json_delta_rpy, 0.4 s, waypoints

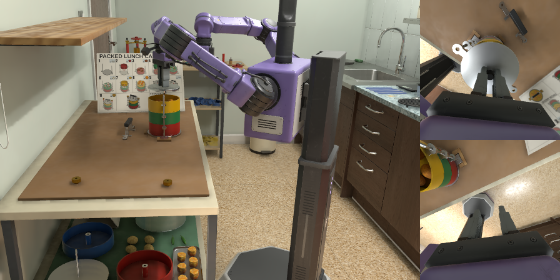R 437 -147 231, 0 1 -100, 29 -96 0, 39. L 508 65 219, 1 0 -100, 87 -50 1, 17. Base. Camera -309 1432 536, 38 -86 -33, -91 -41 2

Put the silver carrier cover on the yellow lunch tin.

{"right": {"position": {"x": -0.1, "y": 0.5, "z": 0.0}}, "left": {"position": {"x": 0.8, "y": -1.8, "z": -6.0}, "rotation": {"roll": -0.1, "pitch": 0.2, "yaw": 0.3}, "grip": 0.00}}
